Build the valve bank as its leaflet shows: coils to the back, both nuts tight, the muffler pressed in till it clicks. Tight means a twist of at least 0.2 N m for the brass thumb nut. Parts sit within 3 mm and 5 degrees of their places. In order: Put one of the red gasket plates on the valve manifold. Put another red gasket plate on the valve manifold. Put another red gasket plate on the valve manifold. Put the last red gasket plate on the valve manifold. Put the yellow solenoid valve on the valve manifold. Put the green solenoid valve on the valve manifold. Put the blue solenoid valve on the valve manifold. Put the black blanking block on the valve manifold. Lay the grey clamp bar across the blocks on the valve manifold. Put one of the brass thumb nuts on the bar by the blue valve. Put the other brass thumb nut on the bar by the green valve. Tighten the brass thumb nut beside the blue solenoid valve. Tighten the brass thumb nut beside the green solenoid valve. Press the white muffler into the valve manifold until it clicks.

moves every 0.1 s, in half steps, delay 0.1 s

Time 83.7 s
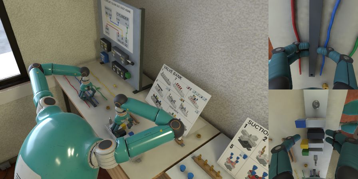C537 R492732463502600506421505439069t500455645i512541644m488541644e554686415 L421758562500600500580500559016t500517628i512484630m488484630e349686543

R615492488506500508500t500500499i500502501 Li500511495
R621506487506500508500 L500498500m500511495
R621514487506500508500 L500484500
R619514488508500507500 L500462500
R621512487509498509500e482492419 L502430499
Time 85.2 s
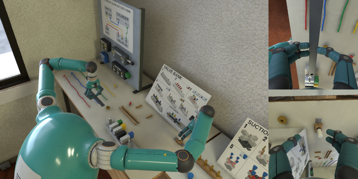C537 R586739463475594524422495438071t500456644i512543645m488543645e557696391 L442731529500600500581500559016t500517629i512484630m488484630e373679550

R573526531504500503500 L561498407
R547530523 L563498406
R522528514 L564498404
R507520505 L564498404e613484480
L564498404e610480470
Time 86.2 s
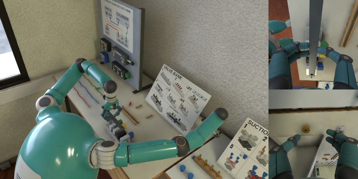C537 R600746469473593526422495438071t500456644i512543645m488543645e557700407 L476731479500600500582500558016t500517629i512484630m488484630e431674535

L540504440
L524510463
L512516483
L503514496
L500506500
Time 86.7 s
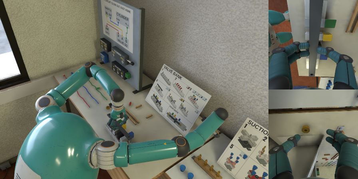C537 R600746469473593526422495438071t500456644i512543645m488543645e557700407 L483733467501600499582500558016t500517629i512484630m488484630e439675528

hold
L500500500
hold
L500502500502500499500
L501504502501500497500
L501506502
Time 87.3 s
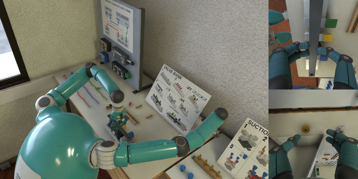C537 R600746469473593526422495438071t500456644i512543645m488543645e557700407 L484734467502600500582499558016t500517629i512484630m488484630e439675529

L500510500
L500510500
L500510500
L500510500
L499510498
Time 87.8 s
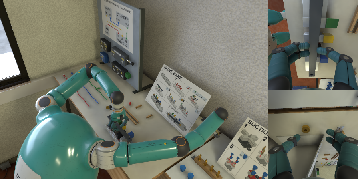C537 R600746469473593526422495438071t500456644i512543645m488543645e557700407 L484737468502600500582499558016t500517629i512484630m488484630e439677529

L500508500
L500508500t500487492i500510495
L500510500
L500510500
L500510500
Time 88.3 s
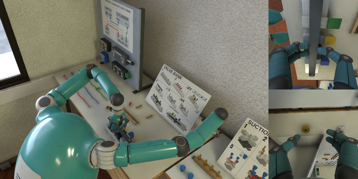C537 R600746469473593526422495438071t500456644i512543645m488543645e557700407 L484739468502600500582499558016t500517629i512484630m488484630e440678529

L500512500
L500498500
hold
hold
hold
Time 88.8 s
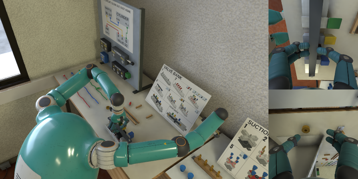C537 R600746469473593526422495438071t500456644i512543645m488543645e557700407 L484739468502600500582499558016t500517629i512484630m488484630e440678529

hold
hold
L500488500
L498474501
L497470499
L499478498
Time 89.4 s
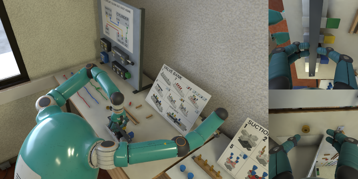C537 R600746469473593526422495438071t500456644i512543645m488543645e557700407 L484736468502600500581498558015t500517629i512484630m488485630e439676529

L499488498
Lt500486491i500508497m500508497
hold
hold
L500500500500498500500
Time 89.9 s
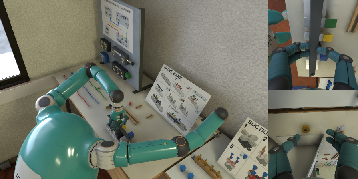C537 R600746469473593526422495438071t500456644i512543645m488543645e557700407 L484734467502600500582499558014t500517630i512485629m488485629e439675529

L498502501499498498500
L498506501
L498508501
L500510500
L500514500
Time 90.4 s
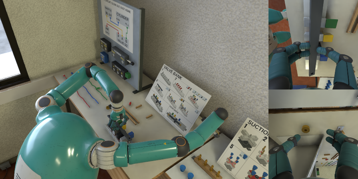C537 R600746469473593526422495438071t500456644i512543645m488543645e557700407 L483734468503600499581498559014t500517630i512485629m488485629e439675529

L500498500
hold
Lt500486489i500507498
hold
hold
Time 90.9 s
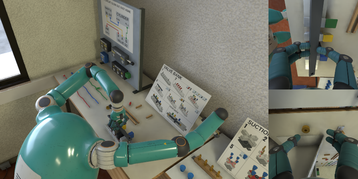C537 R600746469473593526422495438071t500456644i512543645m488543645e557700407 L484734468503600499581498559014t500517630i512486629m488486629e439675529

hold
L500498500
L500496500
hold
hold
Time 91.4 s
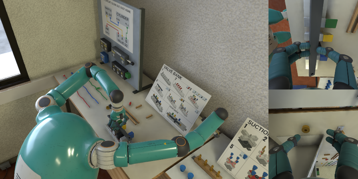C537 R600746469473593526422495438071t500456644i512543645m488543645e557700407 L483734468503600499581498559014t500517630i512485629m488485629e439675529

L500498500
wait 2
L500502500500498500500
L500504500
L500506500
L500508500
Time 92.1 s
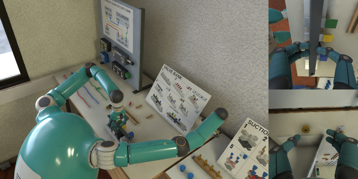C537 R600746469473593526422495438071t500456644i512543645m488543645e557700407 L484735468503600499581498559014t500517630i512485629m488485630e439676529

L500510500
L499512498
L498512501
L500500500
hold
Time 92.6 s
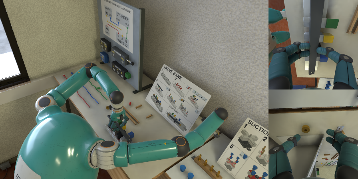C537 R600746469473593526422495438071t500456644i512543645m488543645e557700407 L484736468503600500580498559014t500517629i512485629m488485630e439676529

Lt500486489i500507499m500508497
hold
hold
hold
L497500499501500497500
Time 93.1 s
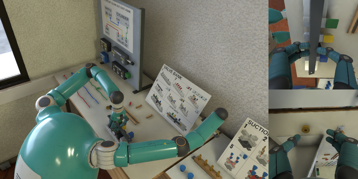C537 R600746469473593526422495438071t500456644i512543645m488543645e557700407 L484736468503600499580498559015t500517629i512485630m488485631e439676529

L497498499503502492500
L497498499507502488500
L497498499512502483500
L497498499514500479500
L500498500513500480500
